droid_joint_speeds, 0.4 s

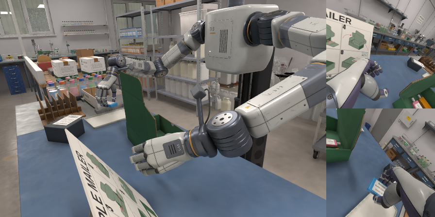R joints 37 40 -30 93 62 -67 -15, 612 -227 119, 5 5 -100, 77 64 8, 41, tips 16 20 124, 21 75 125, 4 75 125, -12 75 122, -28 72 109. L joints 72 69 -99 81 -8 28 150, 602 321 146, 5 -85 -53, -100 -7 0, 49, tips 15 -15 124, 21 -79 125, 4 -78 125, -13 -79 122, -28 -81 109. Torso joints 777. Base. Camera 743 761 428, -37 -86 -35, -91 41 -5

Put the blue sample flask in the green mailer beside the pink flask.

[-0.15, 0.01, -0.10, 0.57, 0.10, -0.11, 0.01, 0.73, 0.000, 0.000, 0.000, 0.000, 0.000, 0.000, 0.000, 0.000, 0.000, 0.000, 0.000, 0.000, 0.000, 0.000, 0.000, 0.00, 0.00, 0.00, 0.00, 0.00, 0.00, 0.00, 0.49, 0.000, 0.000, 0.000, 0.000, 0.000, 0.000, 0.000, 0.000, 0.000, 0.000, 0.000, 0.000, 0.000, 0.000, 0.000, 0.000, 0.000, 0.000, 0.000]
